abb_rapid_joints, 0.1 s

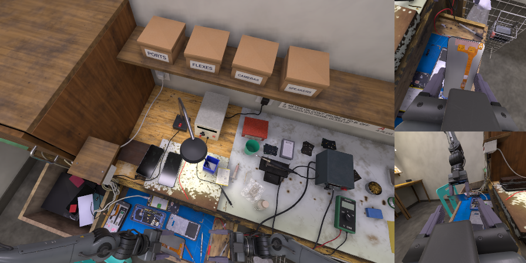R joints -11 37 -59 75 -27 52 -14, 111 -51 894, 14 99 0, 99 -14 0, 80. L joints 35 51 -114 104 -11 -8 8, 127 126 848, -14 -58 -80, -96 29 -5, 71. Torso joints 639. Base. Head -6 66. Camera 219 -6 1749, 41 -4 -91, -10 -99 0
T_ROB_R: MoveAbsJ [-11.3,36.6,-59.0,74.7,-27.4,51.8,-14.3], vmax, fine, tool0;
T_ROB_R: g_MoveTo 80.0;
T_ROB_L: MoveAbsJ [35.0,51.0,-114.2,103.8,-10.9,-8.3,8.0], vmax, fine, tool0;
T_ROB_L: g_MoveTo 71.0;
Set_torso [638.7];
Set_base [0.0,0.0,0.0];
Set_head [-5.8,65.9];

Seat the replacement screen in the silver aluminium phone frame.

T_ROB_R: MoveAbsJ [-11.1,34.7,-59.0,74.9,-27.0,49.7,-14.0], vmax, fine, tool0;
T_ROB_L: MoveAbsJ [32.0,52.3,-112.1,98.3,-6.4,14.8,7.5], vmax, fine, tool0;
T_ROB_L: g_MoveTo 67.4;
Set_base [0.0,-0.1,0.0];
Set_head [-5.6,65.9];
